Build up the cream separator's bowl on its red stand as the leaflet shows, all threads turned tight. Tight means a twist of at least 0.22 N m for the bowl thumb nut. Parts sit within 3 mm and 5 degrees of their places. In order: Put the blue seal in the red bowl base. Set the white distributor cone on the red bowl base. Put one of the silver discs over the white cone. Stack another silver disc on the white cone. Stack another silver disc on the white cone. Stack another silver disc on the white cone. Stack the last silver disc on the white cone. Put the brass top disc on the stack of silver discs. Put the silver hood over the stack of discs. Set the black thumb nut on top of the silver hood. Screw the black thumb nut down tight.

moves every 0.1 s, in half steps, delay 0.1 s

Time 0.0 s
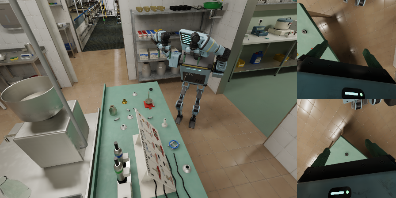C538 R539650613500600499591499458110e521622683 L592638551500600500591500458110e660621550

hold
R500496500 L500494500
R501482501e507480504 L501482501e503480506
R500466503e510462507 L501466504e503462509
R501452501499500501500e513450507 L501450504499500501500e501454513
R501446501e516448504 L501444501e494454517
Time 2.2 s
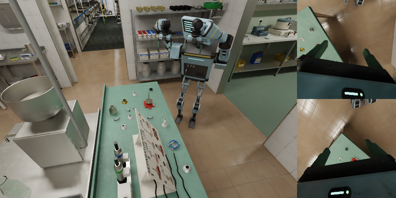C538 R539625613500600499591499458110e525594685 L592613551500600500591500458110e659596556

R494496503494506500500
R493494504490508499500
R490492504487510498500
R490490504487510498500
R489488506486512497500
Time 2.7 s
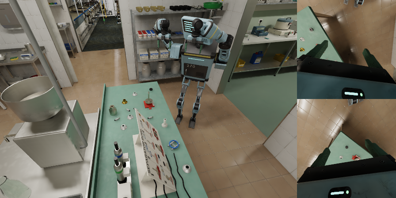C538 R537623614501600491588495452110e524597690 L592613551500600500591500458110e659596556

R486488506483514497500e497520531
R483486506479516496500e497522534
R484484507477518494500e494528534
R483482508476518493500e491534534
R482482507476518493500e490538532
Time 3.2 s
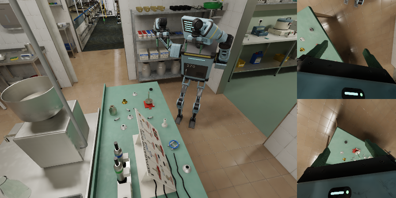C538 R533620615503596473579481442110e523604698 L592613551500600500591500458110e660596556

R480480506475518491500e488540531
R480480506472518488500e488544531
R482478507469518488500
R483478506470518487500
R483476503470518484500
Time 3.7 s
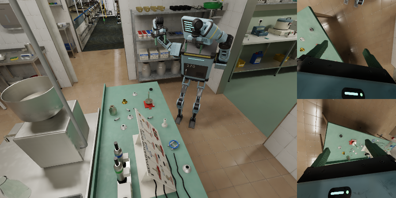C538 R528613617506584446565455438110e519617706 L592613551500600500591500458110e659596556

R484474501469516483500e483552517
R486472500466514483500e482556513
R489468500466514480500e477558505
R492466497468512479500e475556497
R494462497468508479500e475554491
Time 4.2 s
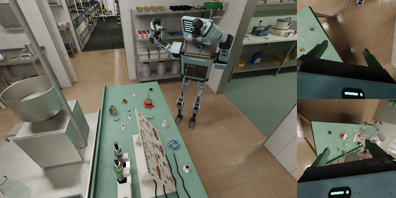C538 R524606618510564424548430447110e513631708 L592613551500600500591500458110e660595556

R499462496468506479500e475552486
R503456494466504477500
R507452493469502477500
R513450493469498477500e472536466
R520448492470496479500e468532453
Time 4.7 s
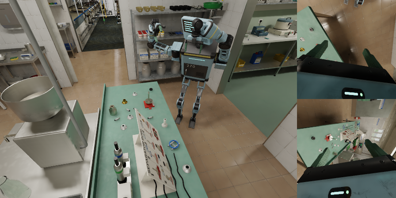C538 R525594616519533408528408472110e506643702 L592613551500600500591500458110e659595556

R526444492472494480500e468524450
R530444493475492480500e476514453
R535450490480488480500e478508449
R530486468500488480500e479502442
R520536441524488485500e479494439 Le500498500
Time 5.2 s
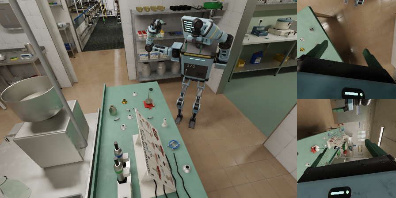C538 R533582612531513406511401490110e499647688 L592613551500600500591500458110e660595556

R515570427540490489500e485490439
R515582429545490492500e488488442
R520580438547492496500e490482445
R524580445548494500500e492480443
R526578452547496502500e496474442
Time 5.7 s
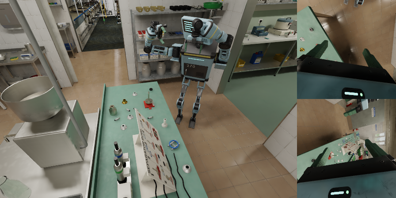C538 R537600596539543419507411456110e495643672 L592613551500600500591500458110e659595556

R524576459545498506500e498476443
R523570466542500509500e500474452
R521568473541500510500e505468459
R517562480540502512500e506470458
R513556485537504514500e507470459
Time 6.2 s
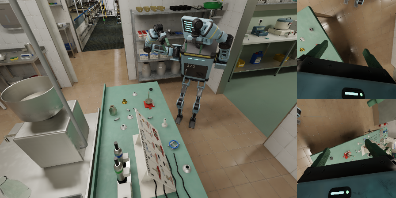C538 R544619586536574443513436424110e496635659 L592613551500600500591500458110e660595556

R509554489535504516500e509470463
R507548493532504516500e510470468
R506542497530506516500e510472473
R503538500528506517500e512472472
R499532501525506517500e511474475
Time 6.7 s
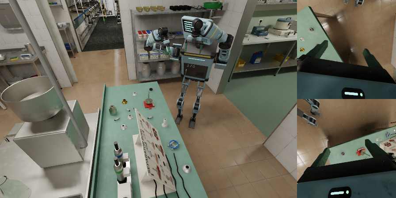C538 R546633584521592468516465408110e498628651 L592613551500600500591500458110e660595556

R497528503524506516500e511476477
R496524504521508516500e510480482
R496520504517506514500e511478486
R496516504515506513500e509482489
R496514504513504510500e509484489
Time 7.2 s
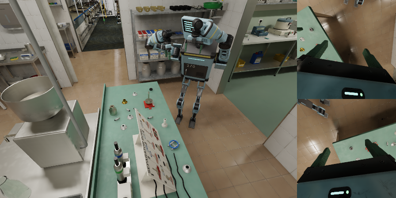C538 R544640585505599488513487402110e501622646 L592613551500600500591500458110e660595556

R496512504511504509500e507488490
R496508504508504509500e506490494
R497504503506504506500
R499502501504502504500
R499502501
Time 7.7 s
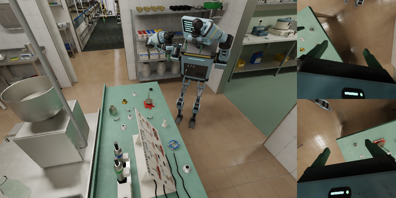C538 R544642586499600495510495401110e502620644 L592613551500600500591500458110e660595556

hold
hold
hold
B502500498
B509501494
B518503488
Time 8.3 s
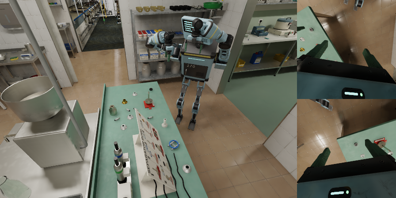C538 R543642586498600495509495401110e502620644 L591613551500600499591500458110e658595555

B528504481
B537505474
B546506468
B553507463
B558508459
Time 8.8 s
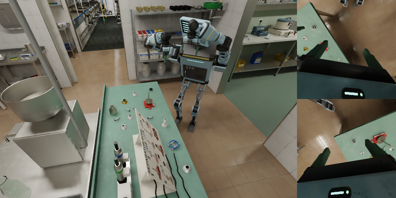C538 R530642576497600495499495400110e496620638 L575613536500600500586500449110e642595533

B563508456
B566508454
B569508452
B569508452
B568507452
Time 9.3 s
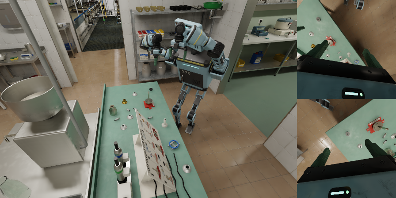C538 R510642563497600496484495401110e484620629 L547613517500600500577500436110e610595501

B566507454
B563507456
B557507460
B551507464
B544506469
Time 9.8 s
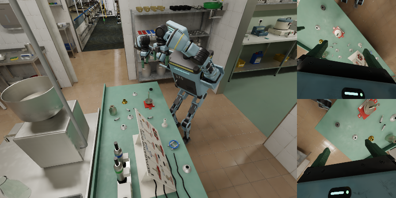C538 R483642553496600497467496406110e471620624 L512613501500600500564500423110e576595477

B536505474
B527504481
B517503488
B508501494
hold
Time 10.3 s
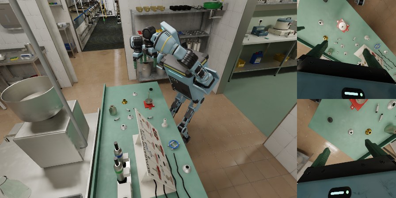C538 R474642551496600497461496408110e466620622 L499613497500600500559500420110e561595469

L504498504
hold
hold
hold
hold
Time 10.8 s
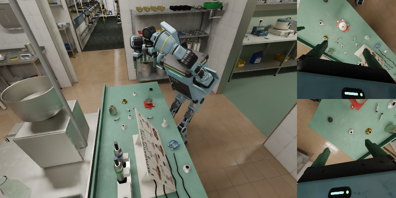C538 R474642551496600497461496408110e467620622 L500613497500600500559500419110e562595469

hold
L509520480503486500474
L519542456506470497500
L527558434510458496500
L532566427510452496500
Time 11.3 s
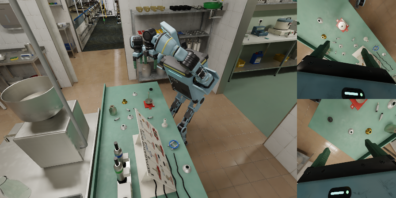C538 R474642552496600497461495408110e466620622 L502619492501600503570501429085e566598458

L533572425510448496500e556528414
L533572425510448496500e560528421
L532570424510448496500e560534427
L533570422511448497500e560538433
L532572421510448496500e561540440
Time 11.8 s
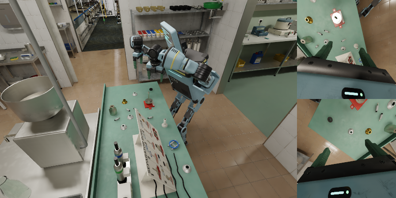C538 R474642552496600497461495408110e466620622 L511638471500599513595504470084e582607437

L532570424510448496500e561538448
L530570425510448496500e560540452
L530570425511448497500e561542457
L530570422511448500500e565542461
L529572421508448503500
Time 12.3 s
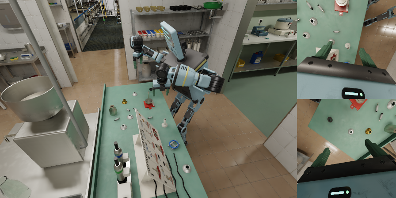C538 R474642551496600497461495408110e466620622 L519657450495597522598501518084e599618424

L529572421507448504500
L527570422507448507500
L526570421508448509500
L527570420508448509500
L527572420507450507500e562540492
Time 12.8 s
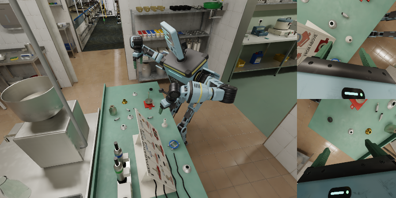C538 R474642551496600497461496408110e466620622 L527678427476594523575503566084e617632417

L527570420506448509500e555536496
L527568420506448509500e555538499
L529570418507448507500e548538500
L527568417506448509500
L526568424506452509500
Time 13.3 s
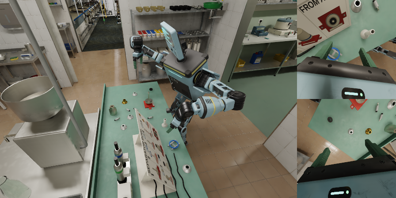C538 R474642551496600497461495408110e467620622 L534695407462591515539502592084e631642417

L520558444506464506500
L512544466503478503500
L504524484
L501510496
hold
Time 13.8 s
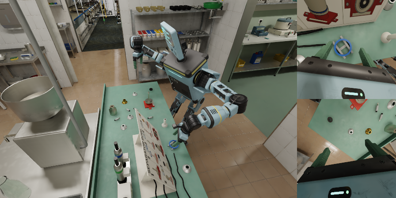C538 R474642551496600497461496408110e466620622 L538707396455589508517500599084e634646417

L500500500500500500500
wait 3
L497510494
L496524487
L499530490
L501528496
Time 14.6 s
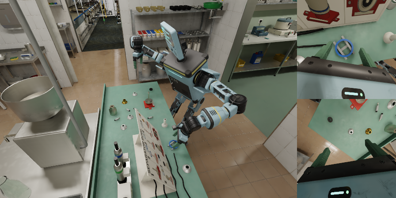C538 R474642551496600497461496408110e466620622 L537711394455589508517500599084e632647417

L500520500
L500514500
L500508500
hold
L500500500
